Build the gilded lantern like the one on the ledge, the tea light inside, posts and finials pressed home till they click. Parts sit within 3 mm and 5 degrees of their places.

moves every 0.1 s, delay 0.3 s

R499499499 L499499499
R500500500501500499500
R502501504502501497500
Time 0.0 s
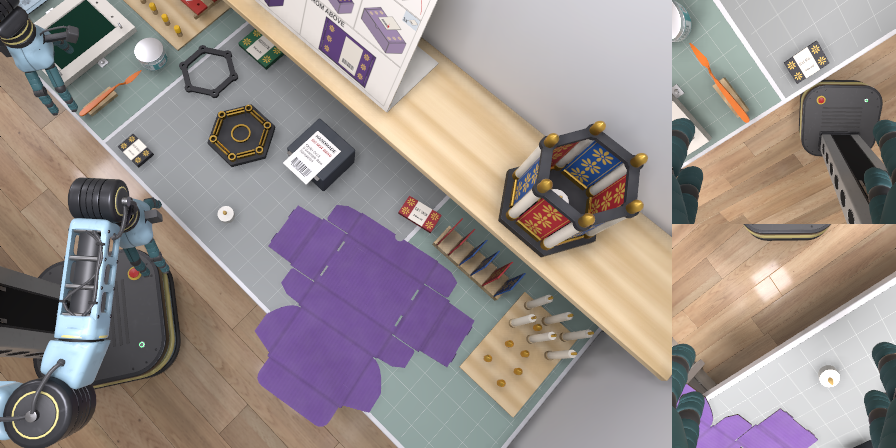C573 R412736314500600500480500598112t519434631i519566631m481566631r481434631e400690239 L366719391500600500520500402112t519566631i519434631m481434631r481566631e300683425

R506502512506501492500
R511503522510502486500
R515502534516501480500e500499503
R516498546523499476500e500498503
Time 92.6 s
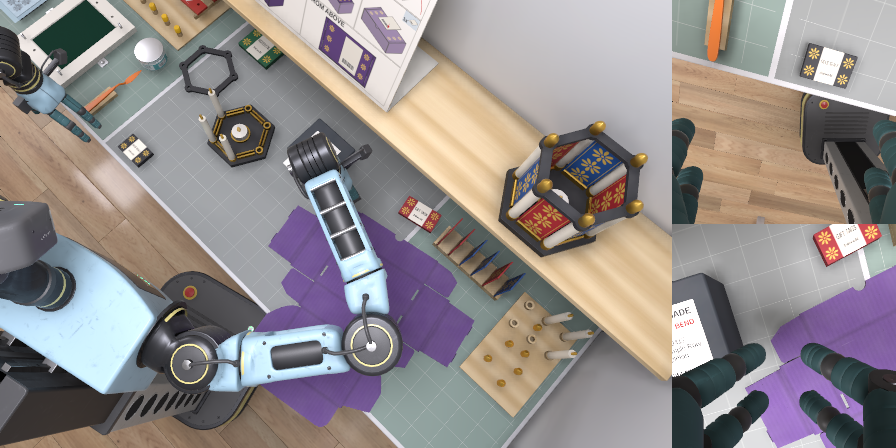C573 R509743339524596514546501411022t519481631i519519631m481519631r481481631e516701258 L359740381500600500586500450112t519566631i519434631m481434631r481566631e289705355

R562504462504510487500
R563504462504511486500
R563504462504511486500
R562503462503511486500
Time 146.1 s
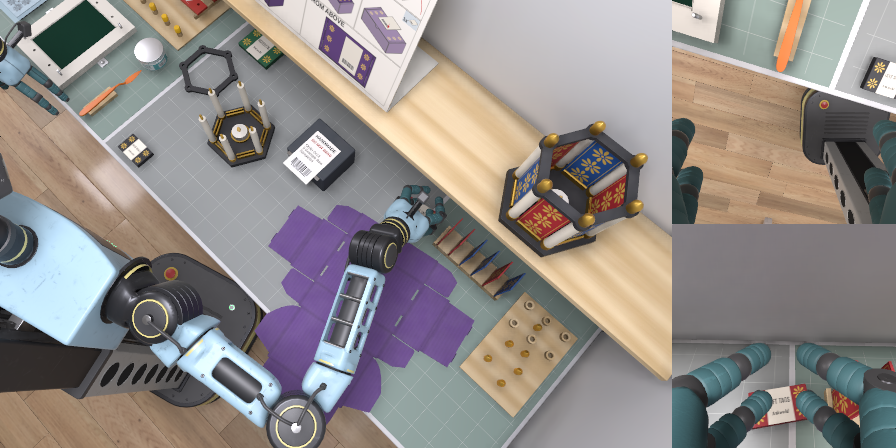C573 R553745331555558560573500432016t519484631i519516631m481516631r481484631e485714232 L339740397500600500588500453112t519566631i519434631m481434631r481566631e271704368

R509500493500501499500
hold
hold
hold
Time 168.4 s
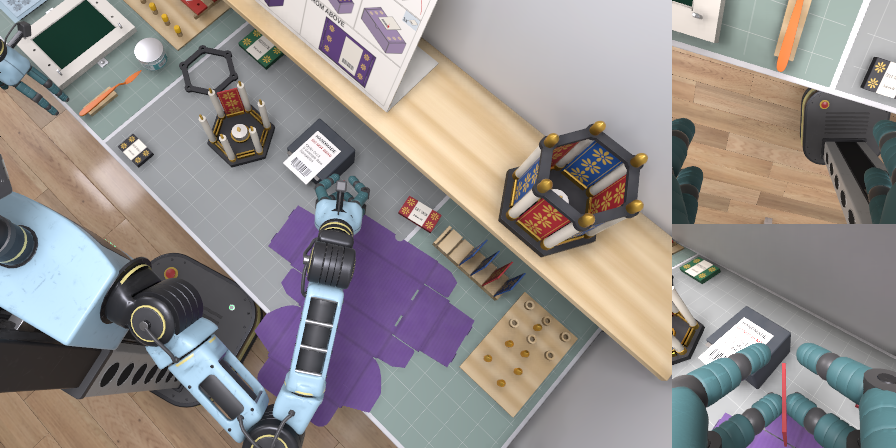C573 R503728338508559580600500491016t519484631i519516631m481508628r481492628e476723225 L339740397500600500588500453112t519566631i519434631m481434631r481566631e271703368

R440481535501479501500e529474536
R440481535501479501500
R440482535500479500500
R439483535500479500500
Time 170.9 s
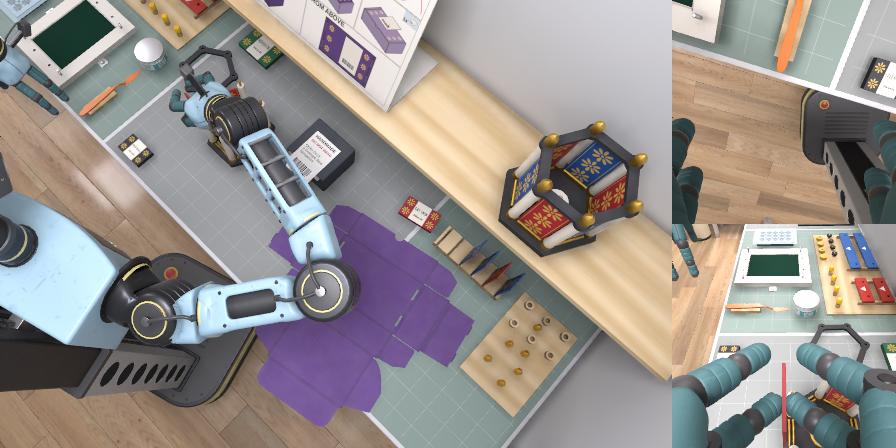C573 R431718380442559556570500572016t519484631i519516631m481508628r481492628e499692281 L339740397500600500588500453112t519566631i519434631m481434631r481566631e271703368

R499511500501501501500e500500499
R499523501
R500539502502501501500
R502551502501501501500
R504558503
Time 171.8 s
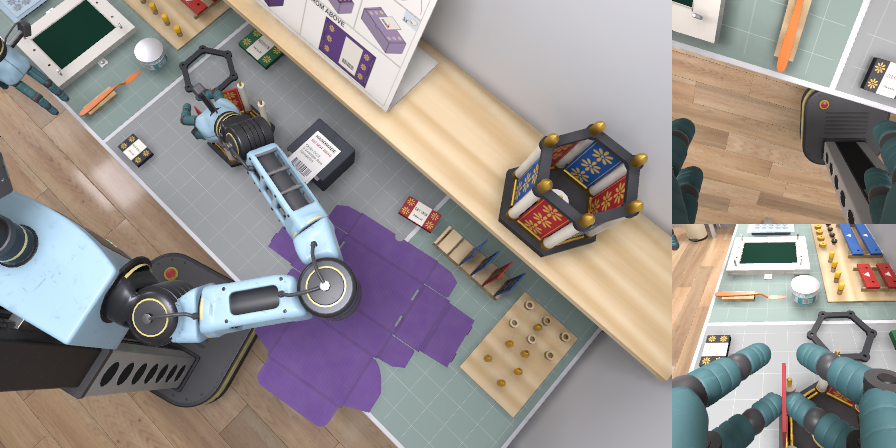C573 R432735381442557558570500571016t519484631i519516631m481508628r481492628e499697282 L339740397500600500588500453112t519566631i519434631m481434631r481566631e271703368

R500518498
R500512498
R500509499500499499500
R500507499500496499500
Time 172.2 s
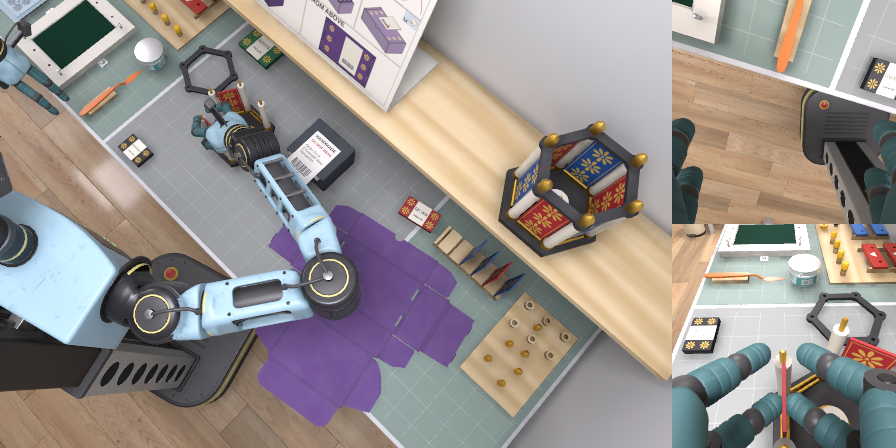C573 R433749382442557558571500571016t519484631i519516631m481508628r481492628e500702284 L339740397500600500588500453112t519566631i519434631m481434631r481566631e271704368

R500506500500494500500
R500504499500494500500
R500503499
hold
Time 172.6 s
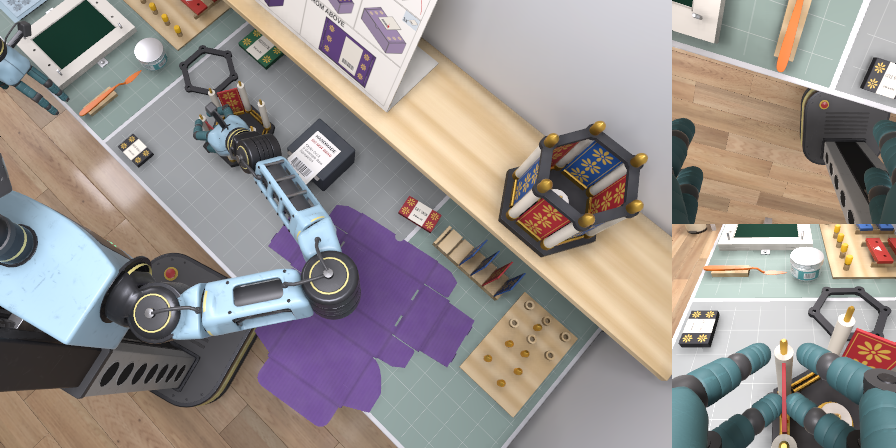C573 R433752382440558556568500573016t519484631i519516631m481508628r481492628e500704285 L339740397500600500588500453112t519566631i519434631m481434631r481566631e271704368

hold
hold
hold
Rm500503499r500497499
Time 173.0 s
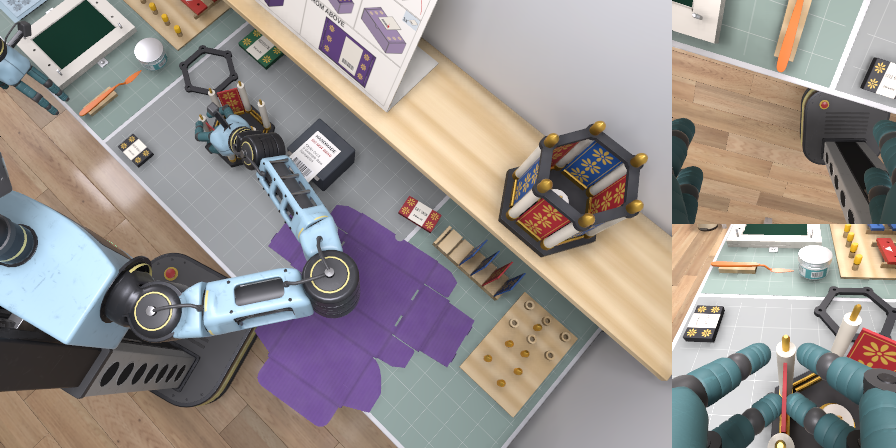C573 R433753382438557554566500575016t519484631i519516631m481508628r481492628e500705285 L339740397500600500588500453112t519566631i519434631m481434631r481566631e271704368

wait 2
R500500499m500504500r500496500
Rm500502502r500498502
Rm500500501r500501501
Rm500498501
Rm500498501r500502501
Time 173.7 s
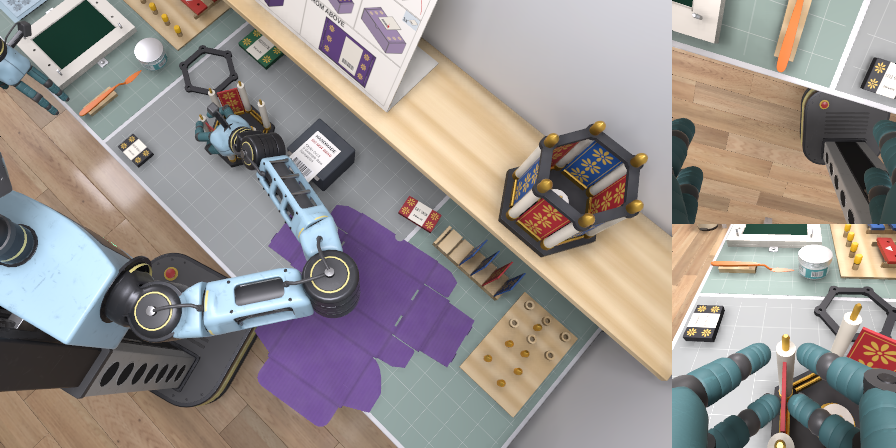C573 R433753382438557554566500575016t519484631i519516631m481511627r481489627e500705285 L339740397500600500588500453112t519566631i519434631m481434631r481566631e271704368

Rm500499501
Rm500500501r500500501
Rm500501501r500499501
Rm500502501r500498501
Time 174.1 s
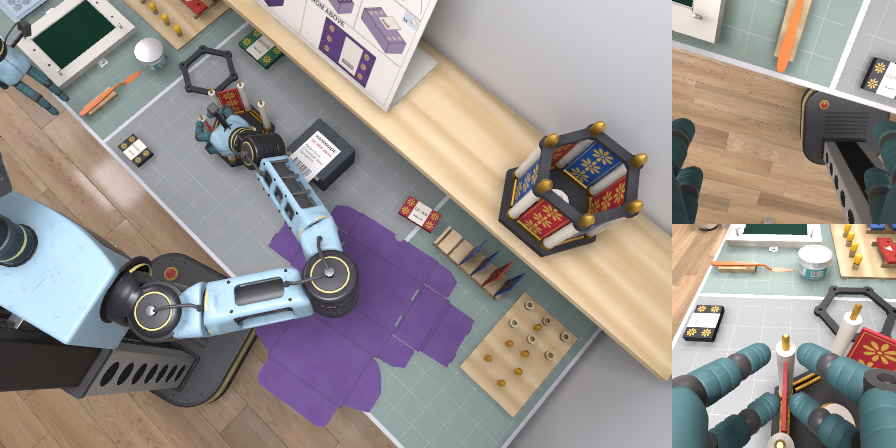C573 R433753382438557554566500575016t519484631i519516631m481510629r481490629e500705285 L339740397500600500588500453112t519566631i519434631m481434631r481566631e271704368

Rm500502501r500498501
Rm500501501r500498501
R500498499m500504501r500495501
R500496499m500504501
R501489498
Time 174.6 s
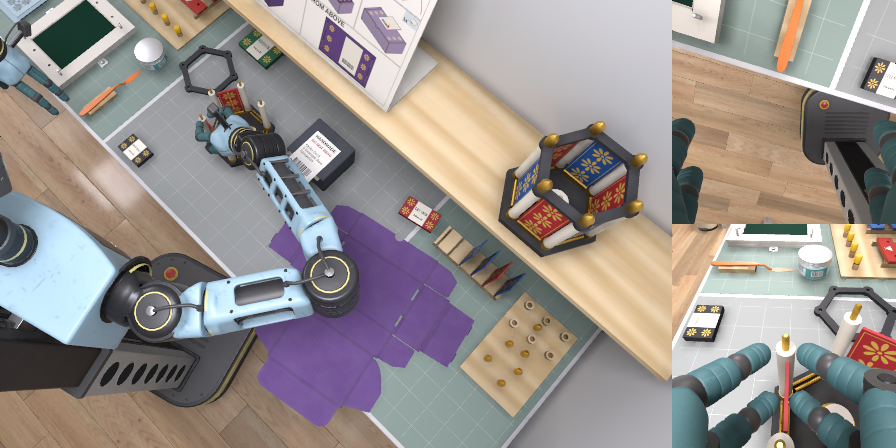C573 R433753382438557554566500575016t519484631i519516631m481512630r481488630e500705285 L339740397500600500588500453112t519566631i519434631m481434631r481566631e271704368

R502480496
R505472493500501500500
R509465490500502500500
R520464485500507501500
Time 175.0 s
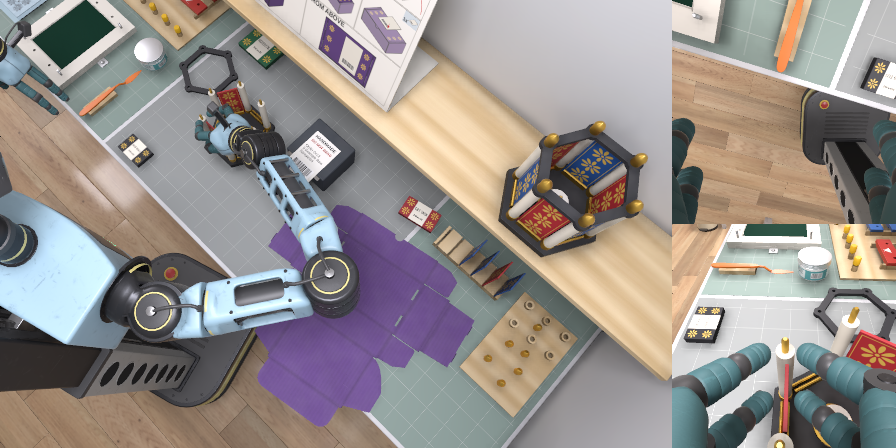C573 R433751382438557554566500575016t519484631i519516631m481515631r481484631e500705285 L339740397500600500588500453112t519566631i519434631m481434631r481566631e271704368

R532468478501514501500
R545477472501519501500
R554485468501522500500
R560492466500523500500
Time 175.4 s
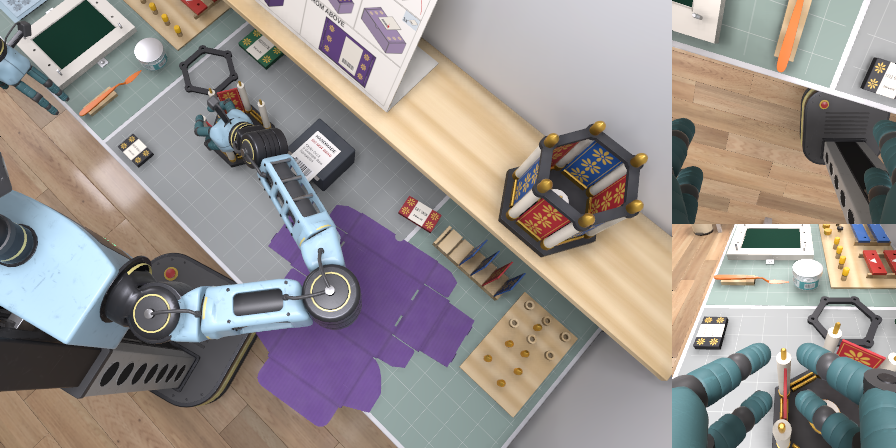C573 R439739378442557558571500571016t519484631i519516631m481516631r481484631e500702275 L339741397500600500588500453112t519566631i519434631m481434631r481566631e271704368

R562497467500523500500
R563501467500522501500
R563504467500522500500e476519448
R564505467500522500500e475520453
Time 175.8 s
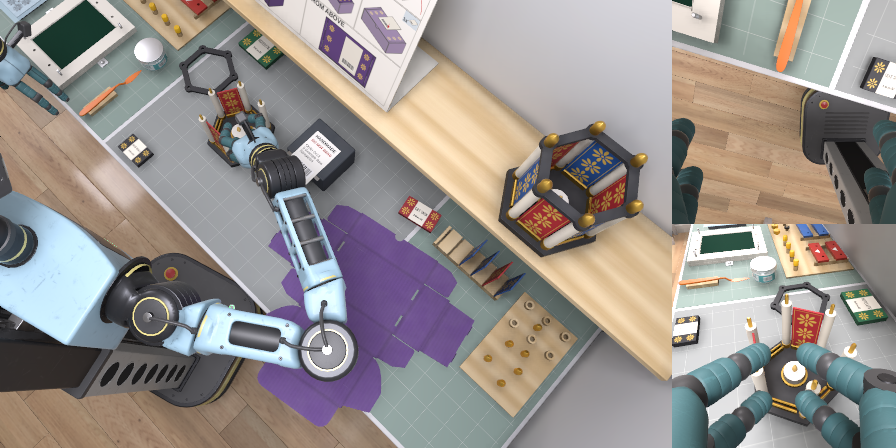C573 R458735368458556571586500550016t519484631i519516631m481516631r481484631e497706254 L339740397500600500588500453112t519566631i519434631m481434631r481566631e271704368

R564505468500522500500e475519459
R564506468500521500500e475518464
R564506468500521500500
R564507468500521500500
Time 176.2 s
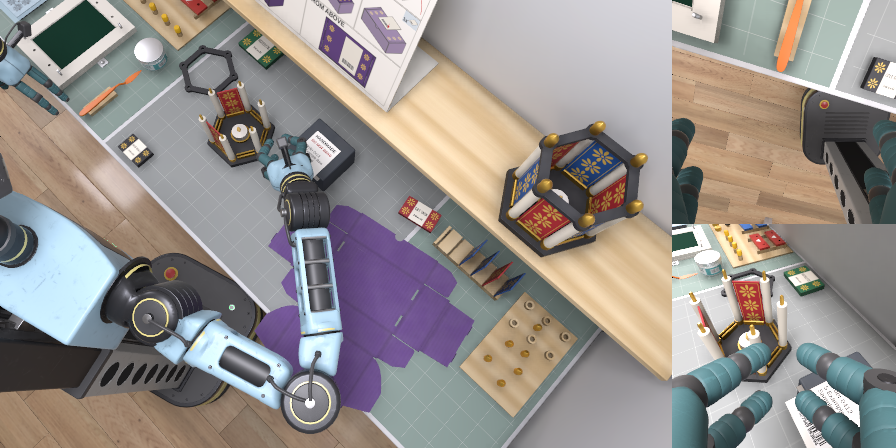C573 R476736359474556579595500531016t519484631i519516631m481516631r481484631e492710241 L339740397500600500588500453112t519566631i519434631m481434631r481566631e271703368

R564507468500521499500
R564507467500522499500
R564507467500522499500e485506486
R564506467500522499500e488505489
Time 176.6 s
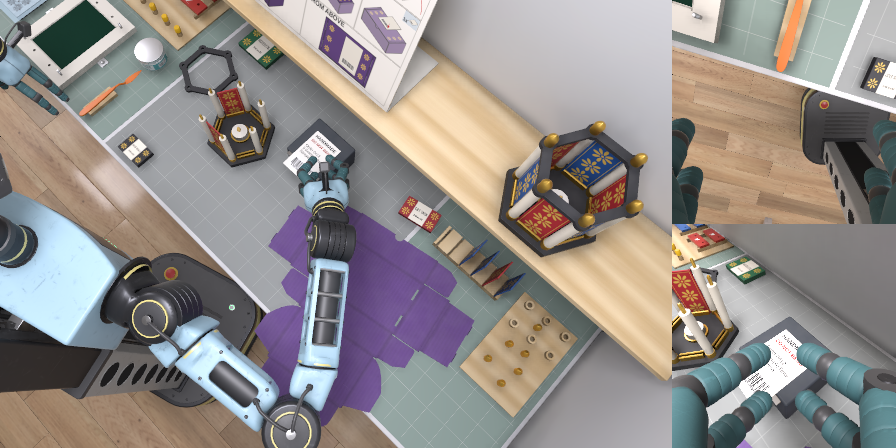C573 R500738348495555583600501505016t519484631i519516631m481516631r481484631e482716229 L339740397500600500588500453112t519566631i519434631m481434631r481566631e271703368

R564506467500521499500e491504492
R564506468501521499500e495501496
R564506468501521499500e497499497
R564507468500522499500e500500500
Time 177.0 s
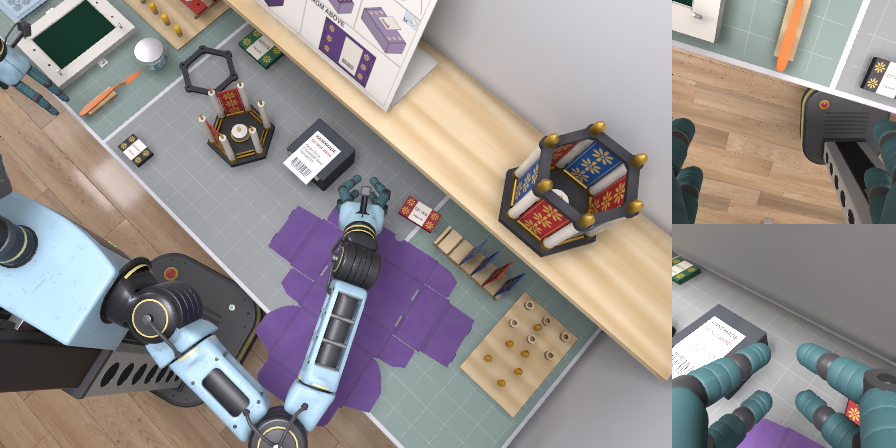C573 R522740338515555582598500481016t519484631i519516631m481516631r481484631e478718225 L339740397500600500588500453112t519566631i519434631m481434631r481566631e271703368

R563507468500522499500
R563506468500522499500
R563506468500522499500
R562506468500521499500
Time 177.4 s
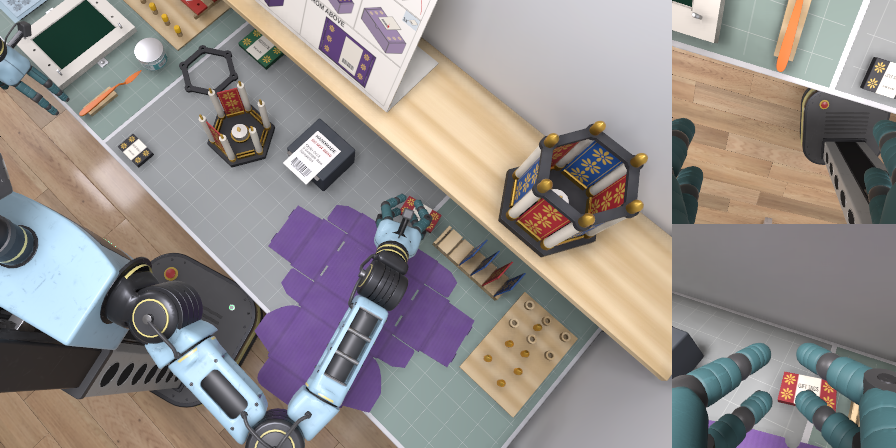C573 R540742329532554578592500462016t519484631i519516631m481516631r481484631e477718224 L339740397500600500588500453112t519566631i519434631m481434631r481566631e271703368

R561506469500521499500e512495511
R553505473500517499500e512497512
R542505479500512499500
R529503485500507499500
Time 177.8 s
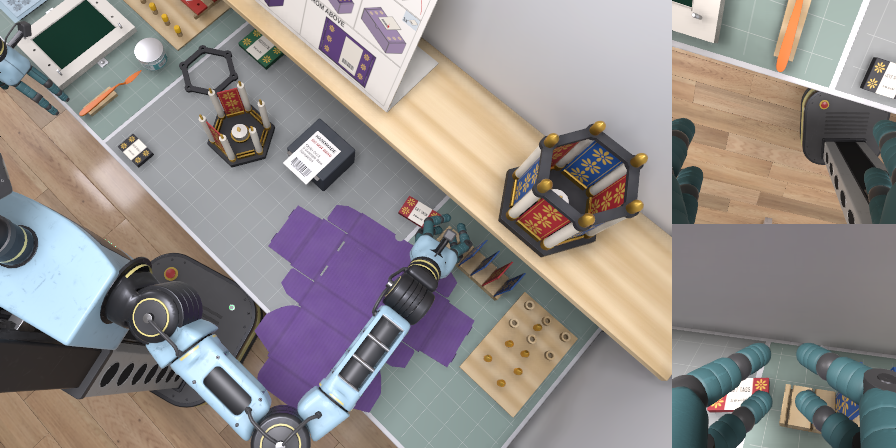C573 R564745317551554567579501439016t519484631i519516631m481516631r481484631e481716227 L339740397500600500588500453112t519566631i519434631m481434631r481566631e271703368

hold
hold
R501499498
hold
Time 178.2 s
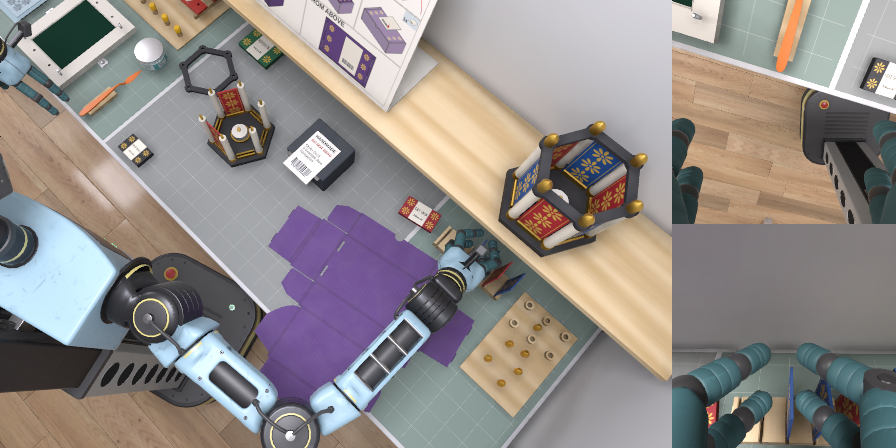C573 R575746312558553562573501431016t519484631i519516631m481516631r481484631e483715229 L339740397500600500588500453112t519566631i519434631m481434631r481566631e271703368

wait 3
R499498500
R498498500
hold
R498499500
hold
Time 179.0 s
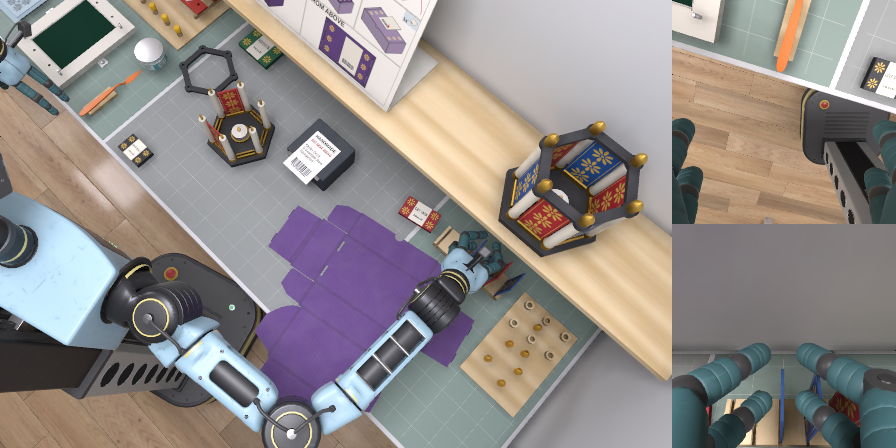C573 R576746311559553561572500431016t519484631i519516631m481516631r481484631e484715230 L339740397500600500588500453112t519566631i519434631m481434631r481566631e271703368

hold
R501506503
R503513505500501500500
R504518506
R504518505
